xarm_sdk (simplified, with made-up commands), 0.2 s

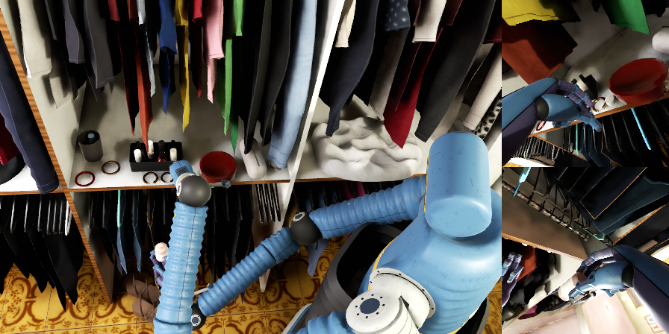R 653 318 787, 32 -4 95, 94 -11 -32, 34, tips 14 18 145, 24 66 143, 5 67 143, -9 35 57. L 704 149 957, 20 -24 -95, -88 39 -28, 31, tips 15 -21 145, 24 -67 142, 6 -66 141, -9 -32 69. Camera 115 751 2058, 34 -55 -77, -79 -61 9
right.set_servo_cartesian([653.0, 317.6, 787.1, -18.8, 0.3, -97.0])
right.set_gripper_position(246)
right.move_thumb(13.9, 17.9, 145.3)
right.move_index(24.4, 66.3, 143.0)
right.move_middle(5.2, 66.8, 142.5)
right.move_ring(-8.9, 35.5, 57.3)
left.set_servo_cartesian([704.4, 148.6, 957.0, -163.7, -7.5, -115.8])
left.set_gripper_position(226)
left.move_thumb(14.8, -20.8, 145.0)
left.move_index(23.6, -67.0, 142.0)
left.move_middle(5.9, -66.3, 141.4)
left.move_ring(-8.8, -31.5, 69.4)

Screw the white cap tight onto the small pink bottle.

right.set_servo_cartesian([652.8, 317.4, 787.0, -18.8, 0.2, -97.1])
right.set_gripper_position(139)
right.move_thumb(15.1, 39.7, 145.1)
right.move_index(22.1, 51.7, 138.7)
right.move_middle(6.0, 53.2, 137.1)
right.move_ring(-8.8, 34.6, 57.8)
left.set_servo_cartesian([714.0, 106.0, 963.5, -167.0, -1.4, -119.6])
left.set_gripper_position(263)
left.move_thumb(15.0, -15.9, 144.6)
left.move_index(23.6, -66.6, 142.6)
left.move_middle(5.9, -66.7, 141.9)
left.move_ring(-8.8, -31.5, 71.2)
